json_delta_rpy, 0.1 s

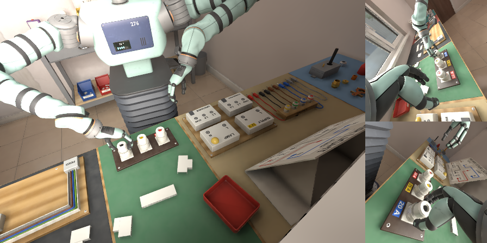R 450 -129 62, 0 -2 -100, 13 99 -2, 42, tips 12 12 104, 18 67 105, 4 67 105. L 381 122 174, 1 0 -100, -61 79 -1, 43, tips 12 -12 104, 18 -68 105, 4 -68 105. Base. Camera 946 19 584, -71 13 -69, 27 96 -9

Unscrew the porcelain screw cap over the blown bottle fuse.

{"right": {"position": {"x": -0.4, "y": 1.1, "z": 0.8}, "rotation": {"roll": 0.1, "pitch": -0.1, "yaw": -6.9}}}
